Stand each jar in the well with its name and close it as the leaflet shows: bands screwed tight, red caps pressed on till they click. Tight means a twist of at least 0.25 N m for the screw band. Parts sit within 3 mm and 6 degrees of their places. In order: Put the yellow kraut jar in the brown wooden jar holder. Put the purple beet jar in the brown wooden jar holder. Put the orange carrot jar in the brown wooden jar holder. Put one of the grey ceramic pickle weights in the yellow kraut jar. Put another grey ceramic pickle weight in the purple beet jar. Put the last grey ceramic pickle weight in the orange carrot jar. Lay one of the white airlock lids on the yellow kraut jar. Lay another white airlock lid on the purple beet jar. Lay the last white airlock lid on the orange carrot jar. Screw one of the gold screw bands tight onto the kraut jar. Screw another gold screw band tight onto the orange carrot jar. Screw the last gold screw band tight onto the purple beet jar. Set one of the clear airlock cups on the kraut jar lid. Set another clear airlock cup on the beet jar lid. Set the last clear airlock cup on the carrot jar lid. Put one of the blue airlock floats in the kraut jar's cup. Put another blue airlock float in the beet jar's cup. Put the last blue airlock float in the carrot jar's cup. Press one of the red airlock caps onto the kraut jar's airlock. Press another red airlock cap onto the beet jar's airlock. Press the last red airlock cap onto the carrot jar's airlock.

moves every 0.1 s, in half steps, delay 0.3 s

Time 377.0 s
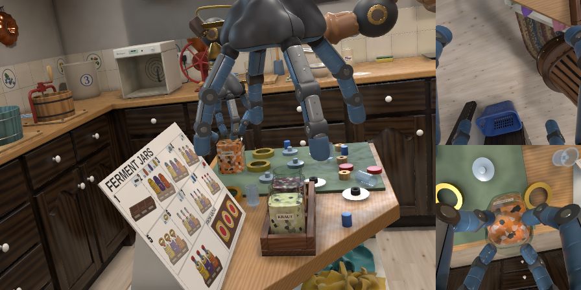C515 R497575560500600500405500469060t500461677i540500677m500540678r460500677e600509540 L513535394500600500477500597195t500610679i610500679m500390679r390500679e609500414

R578496414
R572500411499502499500
R563504414
R552508423
R535512448
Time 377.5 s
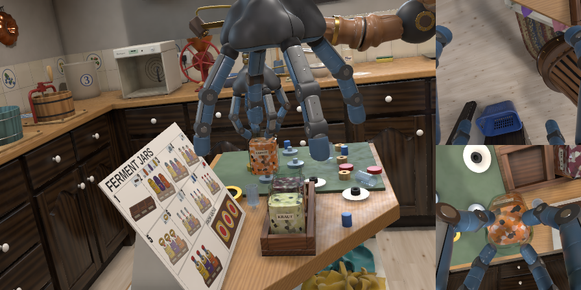C515 R519573539499600500405499469060t500461677i540500677m500540678r460500677e624516535 L513535394500600500477500597195t500610679i610500679m500390679r390500679e609500415

R517514472
R505508488
hold
R503494500
hold
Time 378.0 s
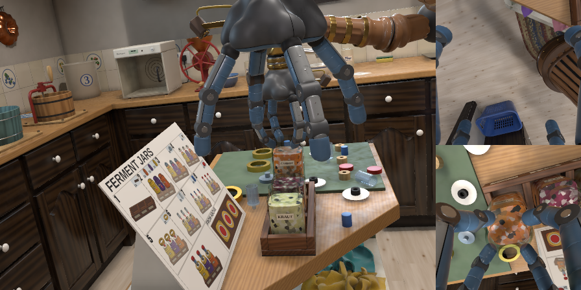C515 R531576522500600500405500470060t500461677i540500677m500540678r460500677e634517534 L513535393500600500477500597195t500610679i610500679m500390679r390500679e609500414

hold
hold
R504498501499500499500
R504500501500498497500
R503506500
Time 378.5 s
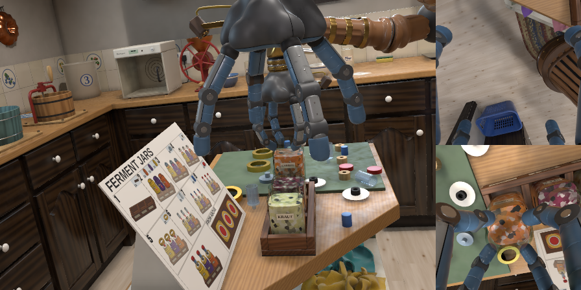C515 R531577521500600500405500470060t500461677i540500677m500540678r460500677e634517534 L513535393500600500477500597195t500610679i610500679m500390679r390500679e609500415

R503510500
R503512500
R503510500
hold
R503498500
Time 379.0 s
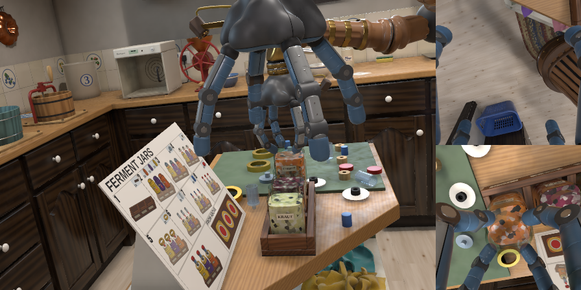C515 R531580522501600500405501469060t500461677i540500677m500540678r460500677e634517534 L513535393500600500477500597195t500610679i610500679m500390679r390500679e609500415

hold
hold
hold
hold
R503504500
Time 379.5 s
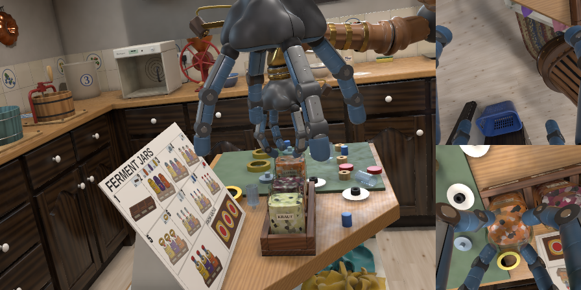C515 R531582522501600499405501469060t500461677i540500677m500540678r460500677e634517534 L513535393500600500477500597195t500610679i610500679m500390679r390500679e609500415

R503514500
R503518500
R503516500
R503510500
R503504500
R503498500
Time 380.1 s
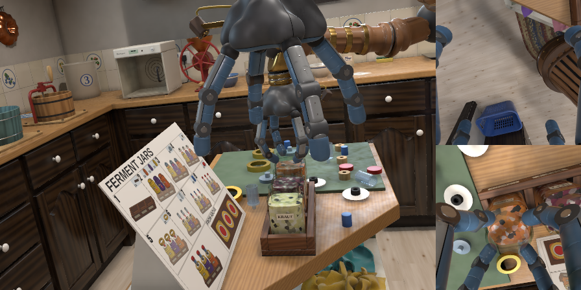C515 R531586521501600499405501469060t500461677i540500677m500540678r460500677e634517534 L513535393500600500477500597195t500610679i610500679m500390679r390500679e609500415

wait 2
R501500501t500512495i483500493m500482493r518500493
Rt500499500i499500500m500499500r501500500
Ri501500500m500501500r499500500
R503500500t500499500i501500500m500501500r498500500
Rt500499500i501500500m500501500r498500500
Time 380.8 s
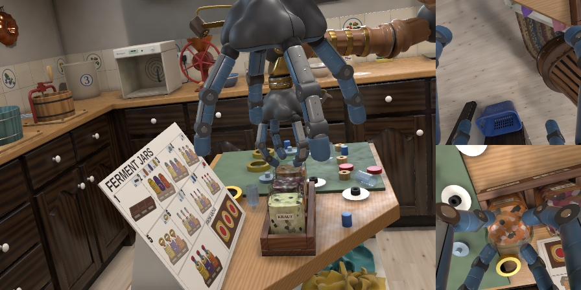C515 R531588521501600500405501469061t500460677i541500677m500541678r460500677e634517534 L513535393500600500477500597195t500610679i610500679m500390679r390500679e609500415

Rt500498500i502500500m500502500r498500500
Rt500494500i506500500m499506500r494500500
Rt500494500i506500500m499507500
Rt500495501i505500501m500505501r495500501
Ri502500501
R503490500
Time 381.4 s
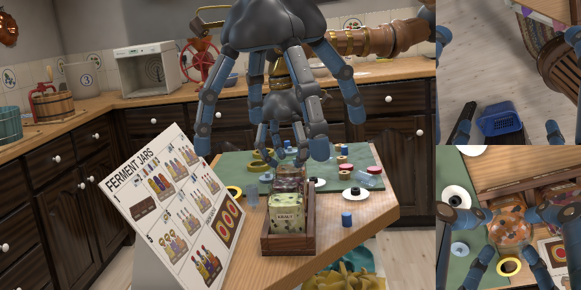C515 R531588522501600500405501469072t500455678i546500678m500546678r455500678e634517534 L513535393500600500477500597195t500610679i610500679m500390679r390500679e609500414

R503478500
R501472501
R500470500
R501476499
hold
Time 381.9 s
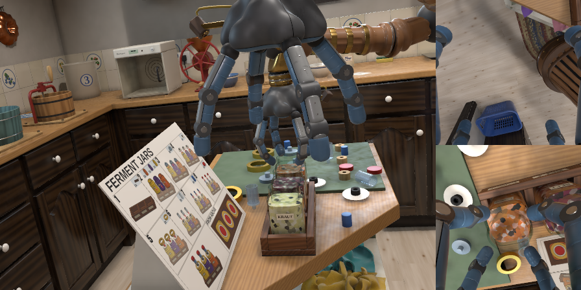C515 R531585522501600500405501469079t500451679i549500679m500550679r451500679e635517534 L513535393500600500477500597195t500610679i610500679m500390679r390500679e609500415

hold
hold
hold
R499490510t500505500i494500500m500494500r506500500
R495480523t500511500i489500500m500488500r511500500
R490466540t500512500i488500500m500487500r512500500
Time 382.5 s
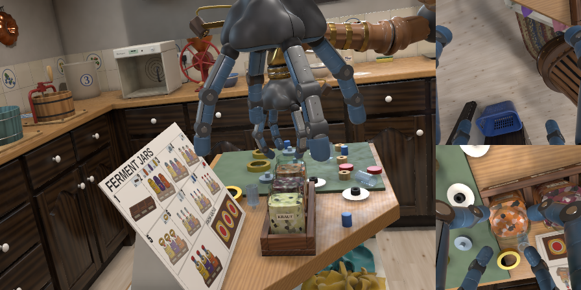C515 R531582521501600500405501469079t500451679i549500679m500550679r451500679e634517534 L513535393500600500477500597195t500610679i610500679m500390679r390500679e609500414

R482460557t500512500i488500500m500487500r512500500
R479484576t500511500i488500500m500488499r512500500
R476518587t500506498i491500497m500490496r509500497
R479544590501500501500t500501500i498500500m500497500r502500500
R481558588t500501500i499500500m500499500r501500500
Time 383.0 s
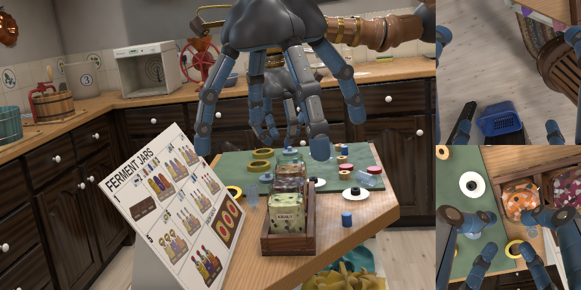C515 R527575532501600499405501469051t500465679i536500679m500536679r464500679e632517535 L513535393500600500477500597195t500610679i610500679m500390679r390500679e609500414

R483570583t500510497i487500495m500488496r513500495
R484574576t500501500i499500500m500499500r501500500
R488572566t500503499i495500498m500495498r505500498
R491566554502500504500t500508496i488500494m500488494r512500494
R494550536t500501500i499500500m500499500r501500500
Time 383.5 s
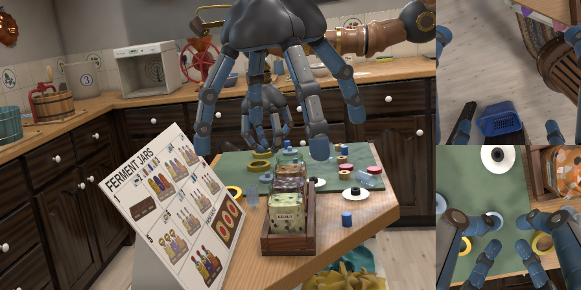C515 R521590556501600499405501469031t500474677i525500676m500525677r475500676e624516537 L513535394500600500477500597195t500610679i610500679m500390679r390500679e609500414

R499530516t500504498i493500497m500493497r507500497
R502514504t500493504i510500506m500511506r489500506
Rm500509504
hold
hold
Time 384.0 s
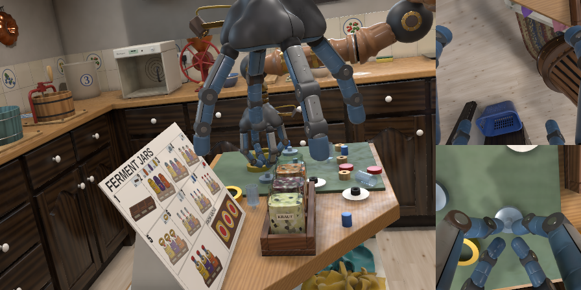C515 R519604567500600499405500469022t500477676i519500674m500519674r481500674e618515539 L513535394500600500477500597195t500610679i610500679m500390679r390500679e609500415

R501514496t500502500i497500500m500498500r503500500
R503530494t500505500i495500500m500496500r505500500
R503528497i494500500r506500500
R501518499t500505500i494500500m500496500r505500500
R504508498t500505500i494500500m500495500r506500500
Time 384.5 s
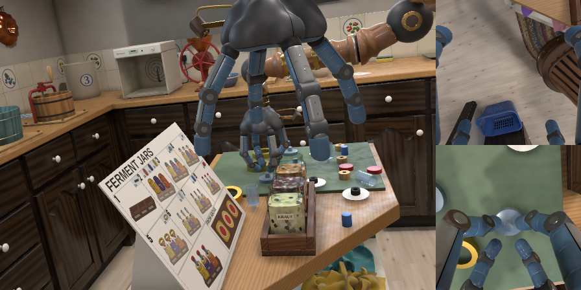C515 R519607567500600500405500469034t500473679i526500679m500527679r473500679e618515539 L513535394500600500477500597195t500610679i610500679m500390679r390500679e609500415

Rt500505500i494500499r506500499
Rt500505500i494500499m500495500r506500499
R501498499t500505500i494500500m500495500r506500500
Rt500505500m500495500
Rt500505500i501500500m500495500r499500500
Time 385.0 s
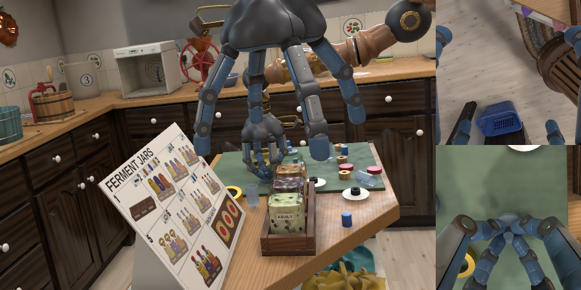C515 R519611567500600500405500469020t500481679i518500679m500521679r481500679e617515539 L513535394500600500477500597195t500610679i610500679m500390679r390500679e609500415

Rt500501500i498500499m500499500r502500499
R501496499t500504497i492500496m500495497r508500496
R501484499t500507495i487500494m500490494r513500494
R500468494t500509494i485500492m500487492r515500492
R493450472t500508495
R485436445
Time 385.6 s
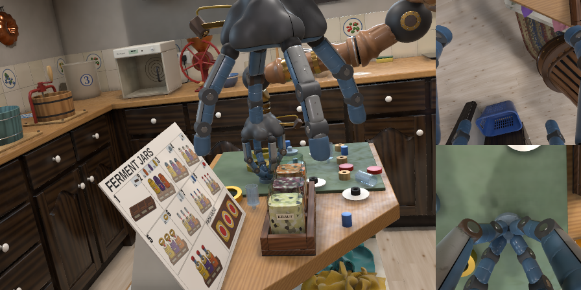C515 R519611566500600500405500469013t500485680i516500680m500517680r483500680e617515539 L513535394500600500477500597195t500610679i610500679m500390679r390500679e609500414

R479430420m500489494
R475430409t500508496
R475434400
R479438396
R486442394
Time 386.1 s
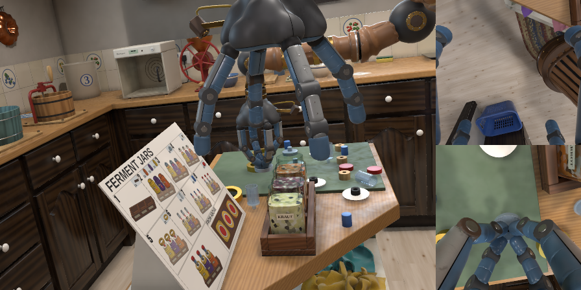C515 R516597556499600500405499469011t500486678i514500679m500516678r484500679e619515537 L513535394500600500477500597195t500610679i610500679m500390679r390500679e609500414

R493446393499498499500
R499452390
R503458385
R510468384
R518478383
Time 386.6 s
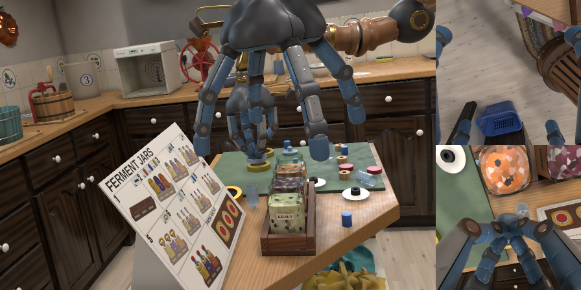C515 R511581527500600500405500468011t500486679i514500679m500516678r484500679e616514533 L513535393500600500477500597195t500610679i610500679m500390679r390500679e609500415

R524488383
R527494386
R530504391 L503498500
R528510406497502500500
R520516434
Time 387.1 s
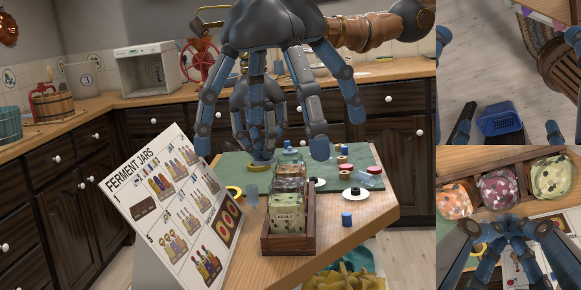C515 R514573495500600500405500468011t500486679i514500679m500516678r484500679e613513527 L513535393500600500477500597195t500610679i610500679m500390679r390500679e609500415

R511516464
R507510487
hold
R503498503500500500500
hold
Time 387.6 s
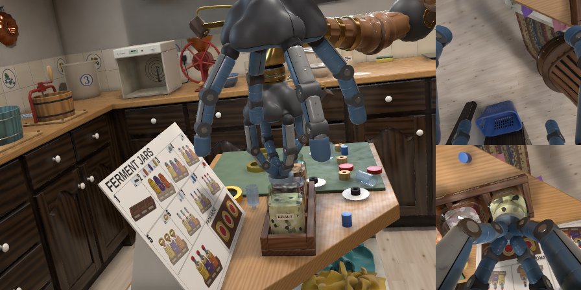C515 R520577473500600500405500469011t500486679i514500679m500516678r484500679e612513522 L513535393500600500477500597195t500610679i610500679m500390679r390500679e609500415

R501500501t500507496i488500493m499490494r512500493
R501506501t500506497i490500495m499492496r511500495
R504514501t500505497i491500495m499493496r509500495
R506522503t500504498i492500496m500494497r508500496
R503528503
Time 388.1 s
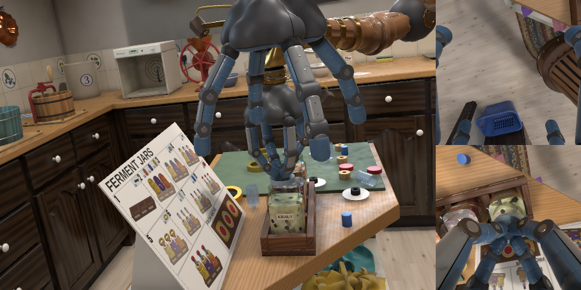C515 R520577472500600500405500469011t500486679i514500679m500516678r484500679e612513522 L513535393500600500477500597195t500610679i610500679m500390679r390500679e609500414

R501526501t500504498i493500496m500494497r508500496
R503520500m500495497
R503510500i493500497r507500497
Rt500503498
Ri494500497m499495498
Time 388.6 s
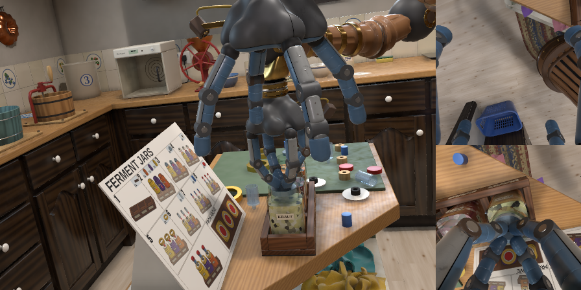C515 R520584473500600500405500469012t500485679i515500679m500517679r484500679e612513522 L513535393500600500477500597195t500610679i610500679m500390679r390500679e609500414

hold
hold
hold
R501498501
R502498504m500495497
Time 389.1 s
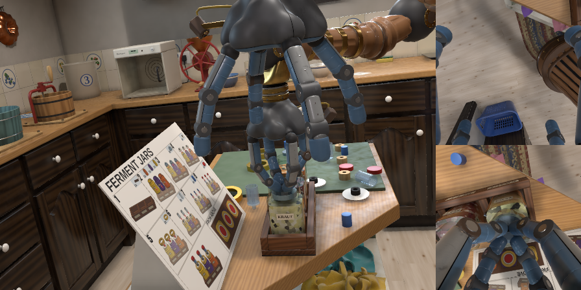C515 R520585473500600500405500469013t500485679i515500680m500517679r484500680e613513522 L513535393500600500477500597195t500610679i610500679m500390679r390500679e609500415

hold
hold
hold
R503500500t500502500i497500499m500498499r503500499
R503500497t500499500i499500500m500500501r500499500
Ri501500500m500501500r499500500
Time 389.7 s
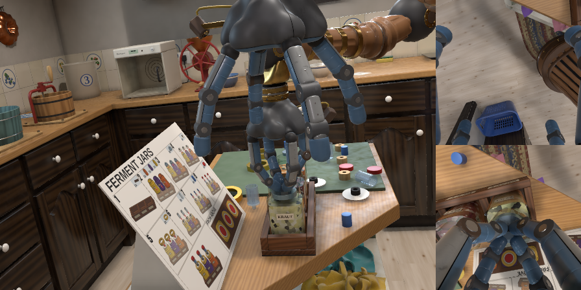C515 R520585473500600500405500469012t500485679i515500680m500517679r484500680e613513522 L513535393500600500477500597195t500610679i610500679m500390679r390500679e609500415

Rt500498499i502500499m500501499r498500499
Rm500502499
R501494501r498500500
R503482503i501500500
R504472501i502500500m500500501
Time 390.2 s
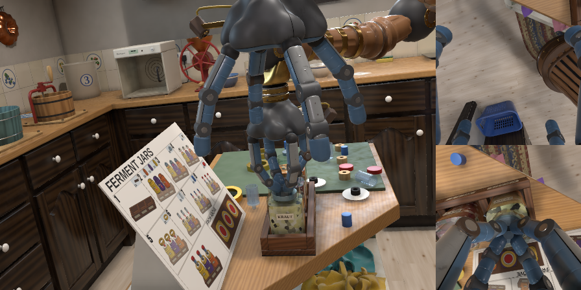C515 R520585472500600500405500469015t500483679i517500680m500518679r483499680e613513522 L513535393500600500477500597195t500610679i610500679m500390679r390500679e609500415

R503478500i501500500m500499500
Rr500500499
hold
hold
R505496515t500493501i506500500m500505500r494500500
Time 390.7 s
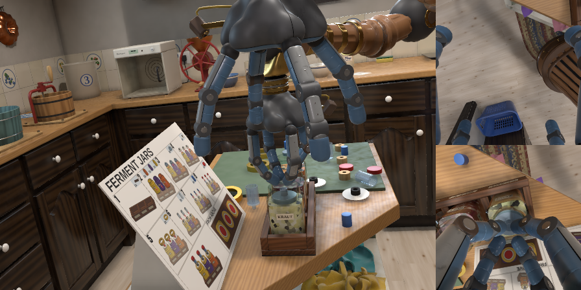C515 R520581473500600500405500469017t500483678i518500679m500519679r481499680e613513522 L513535393500600500477500597195t500610679i610500679m500390679r390500679e609500415

R510488536t500489500i510500500m500509500r490500500
R515472563t500490500
R519458588
R524460607
R525470617
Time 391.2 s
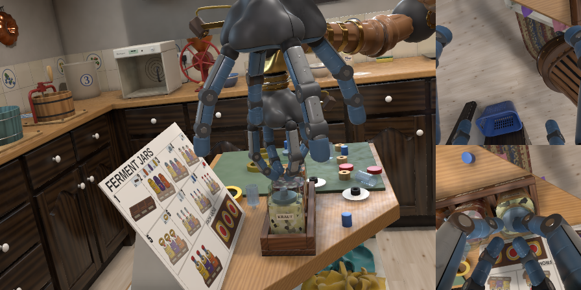C515 R521579478500600500405500469029t500475679i524500679m500524678r476500678e615514524 L513535393500600500477500597195t500610679i610500679m500390679r390500679e609500415

R527486621
R527500624
R527514624
R526522622
R527526621
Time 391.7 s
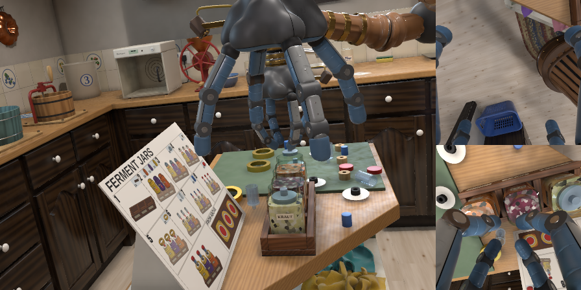C515 R528572509499600499405499469037t500472678i528500679m500528679r472500679e628516532 L513535393500600500477500597195t500610679i610500679m500390679r390500679e609500414

R526530619
R525536617
R527542615
R525544614
R524546612
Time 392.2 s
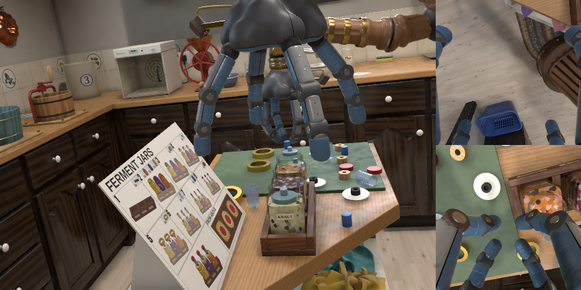C515 R534579542500600499405500469037t500472678i528500679m500528679r472500679e638517536 L513535393500600500477500597195t500610679i610500679m500390679r390500679e609500414

R525550611
R524552610
R521552601
R520552587
R513542559
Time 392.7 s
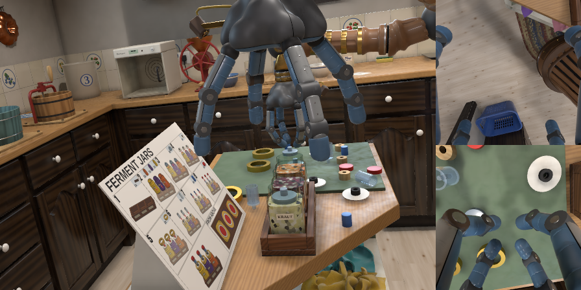C515 R541593574501600499405500469037t500472678i528500679m500528679r472500679e639517538 L513535393500600500477500597195t500610679i610500679m500390679r390500679e609500414

R508530529
R503514508
R503502500
R501498499
hold
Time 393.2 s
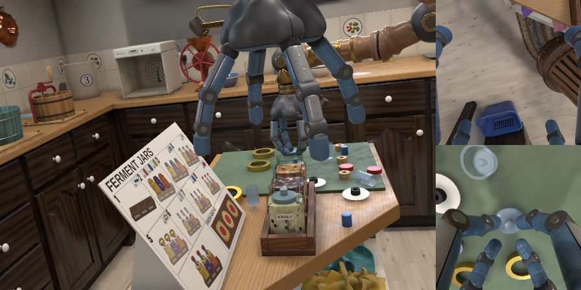C515 R545605591500600499405500469037t500472678i528500679m500528679r472500679e634517540 L513535394500600500477500597195t500610679i610500679m500390679r390500679e609500414

hold
hold
hold
R500498497
hold
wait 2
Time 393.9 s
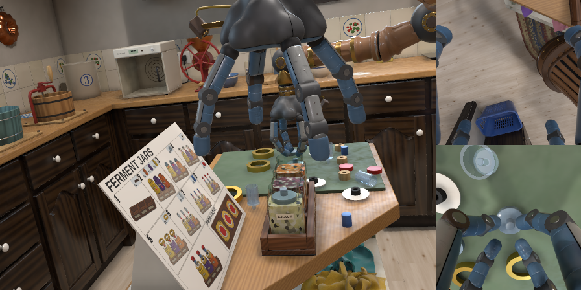C515 R544605591500600500405500469037t500472678i528500679m500528679r472500679e634517540 L513535394500600500477500597195t500610679i610500679m500390679r390500679e609500414

R504512496500498500500t500504500i495500500m500495500r504500500
R505528494
R504528496t500504500i494500500r505500500
R501518499t500504500i494500499m500495500r505500500
R501508499t500504500i494500499m500495500r505500500
Rt500504500i494500500m500495500r505500500
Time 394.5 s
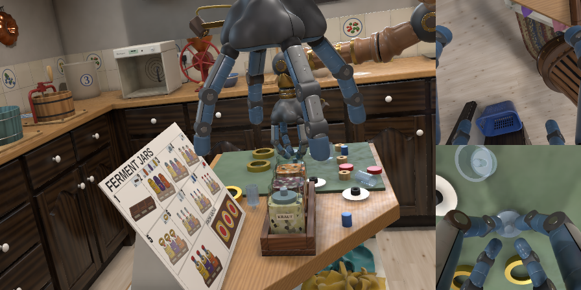C515 R545608591500600500405500468031t500474679i526500679m500525679r474500679e634517540 L513535394500600500477500597195t500610679i610500679m500390679r390500679e609500414

Rt500504500m500495500r505500500
Rt500504500i495500500m500495500r505500500
Rt500504500i494500500m500495500r505500500
Rt500504501i494500500m500499500r506500500
Rt500504500i499500499r501501499
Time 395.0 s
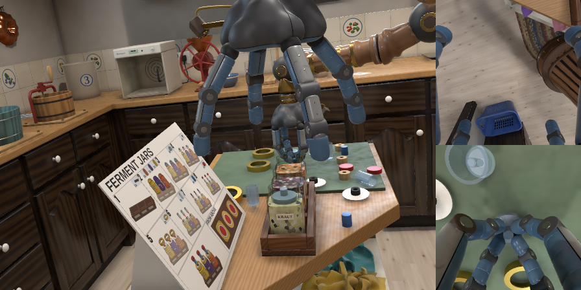C515 R544611591500600500405500468019t500480679i518500679m500518679r480500679e633517540 L513535394500600500477500597195t500610679i610500679m500390679r390500679e609500414

R504498498t500501499i495500497m500495497r504501497
R501486499t500504496i490500494m500489494r509500494
R500468494t500506495i486500492m500485492r514500492
R496448472t500507496i486501492
R492434444
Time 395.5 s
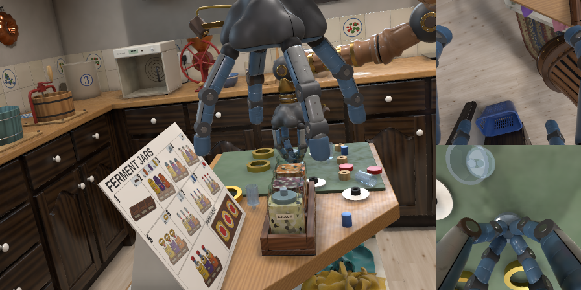C515 R545611591500600500405500468013t500484679i516500680m500517680r483500680e633517540 L513535393500600500477500597195t500610679i610500679m500390679r390500679e609500414

R486428421i487501493
R482428407
R481430400
R482436399
R479440396
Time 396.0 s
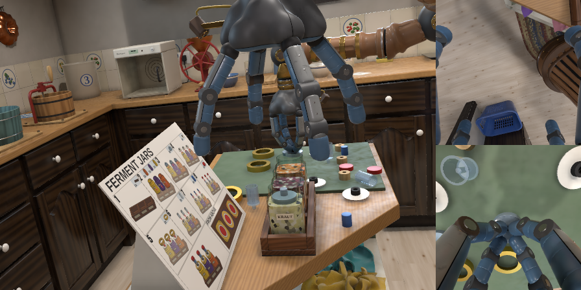C515 R542597580500600500405500468011t500484678i514499679m500515679r484499679e639517539 L513535394500600500477500597195t500610679i610500679m500390679r390500679e609500414

R479444393
R479452390
R479458388
R476468385
R477478383
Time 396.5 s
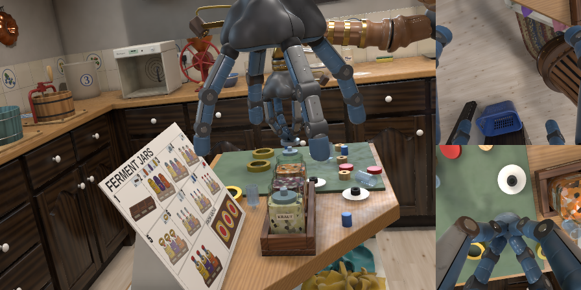C515 R536579551500600501405500468011t500484678i514499679m500515679r484499679e640517537 L513535393500600500477500597195t500610679i610500679m500390679r390500679e609500414

R477490381
R479500382
R479508390
R482514404t500507496m499488494r513500494
R489518432
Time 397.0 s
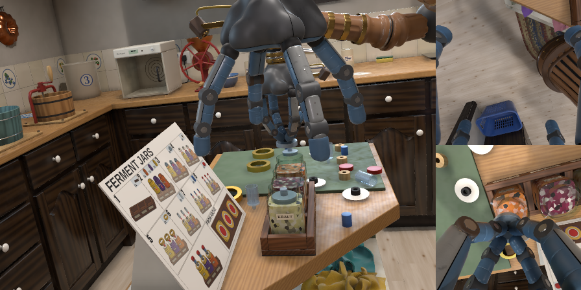C515 R530572519500600501405500468011t500484678i514499679m500515679r484499679e632517534 L513535393500600500477500597195t500610679i610500679m500390679r390500679e609500414

R496516463
R501510487
R501502499
hold
hold
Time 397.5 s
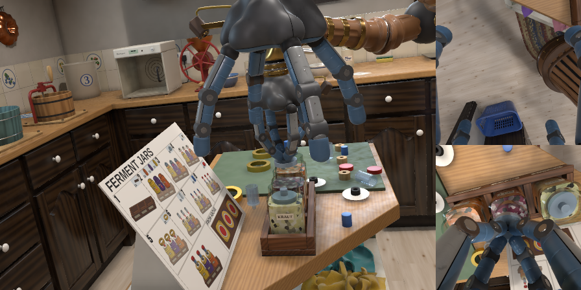C515 R525577497501600501405501468011t500484678i514500679m500515679r484499679e624516530 L513535393500600500477500597195t500610679i610500679m500390679r390500679e609500415

hold
hold
hold
R503498503
hold
hold
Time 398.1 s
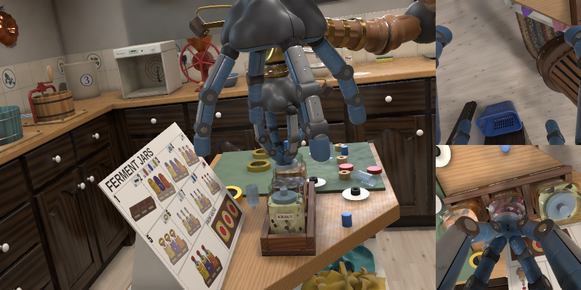C515 R525577497500600500405500468011t500484678i514500679m500515679r484499679e624516530 L513535393500600500477500597195t500610679i610500679m500390679r390500679e609500414

hold
R503506497t500506497i489501494m500490495r511501494
R503514497t500505498i491501495m500492496r510501495
R504522498t500504498i492501496m500493497r509501496
R503528500r508501496
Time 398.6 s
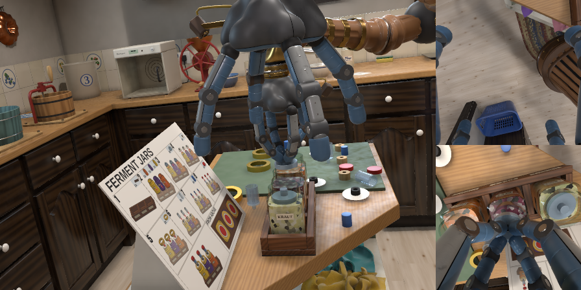C515 R525577497500600500405500468011t500484678i514500679m500515679r484499679e624516530 L513535393500600500477500597195t500610679i610500679m500390679r390500679e609500414

R501526501t500503498i493501497m500494497r507501496
R501520501
R503510500
Ri493501497
Rt500503499r506500497
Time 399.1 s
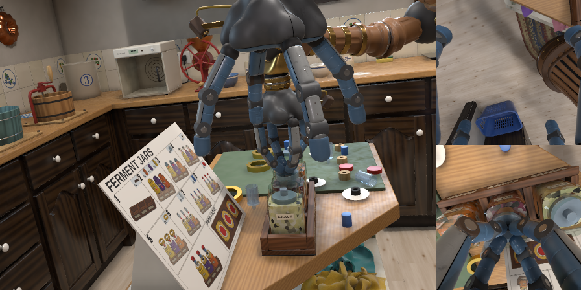C515 R525584497500600500405500468012t500484678i515500680m500515680r484500679e625516530 L513535393500600500477500597195t500610679i610500679m500390679r390500679e609500414

Rm500495498
Rt500502499i495501497m500496498r505500498
R501498501t500501499i498500499m500499499r502500499
Rt500499500i501500500m500501500r499500500
Rt500499500i501500500m500501500
